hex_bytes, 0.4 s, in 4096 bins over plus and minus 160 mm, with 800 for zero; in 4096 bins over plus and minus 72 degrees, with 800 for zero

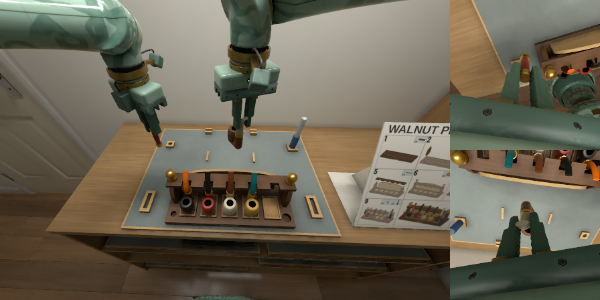R 39 233 304, 0 100 0, -95 0 -32, 14. L -183 269 326, 0 100 1, 85 1 -53, 15. Base. Camera 506, 0 73 68, 100 0 0

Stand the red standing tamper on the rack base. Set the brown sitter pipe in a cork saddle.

88A7A67DD8067F6638FFF4CBB788287FB802801FFF800800800
